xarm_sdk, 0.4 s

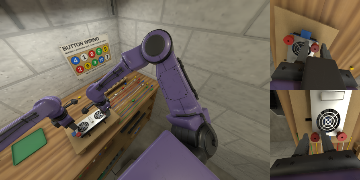R 466 -91 96, 0 0 -100, 96 28 0, 36. L 513 99 96, 0 0 -100, 96 28 0, 36. Base. Camera 112 -49 630, 53 -44 -72, -63 -77 0
right.set_servo_cartesian([465.5, -91.1, 95.9, -179.9, 0.2, 106.1])
right.set_gripper_position(327)
left.set_servo_cartesian([512.7, 99.3, 95.6, -180.0, -0.1, 106.1])
left.set_gripper_position(321)
base.move(0.0, 0.0, 0.0)

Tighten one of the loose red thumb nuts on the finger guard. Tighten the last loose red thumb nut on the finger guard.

right.set_servo_cartesian([466.1, -92.0, 95.8, -179.9, 0.1, 160.1])
left.set_servo_cartesian([513.4, 98.6, 95.1, -179.9, -0.1, 160.3])
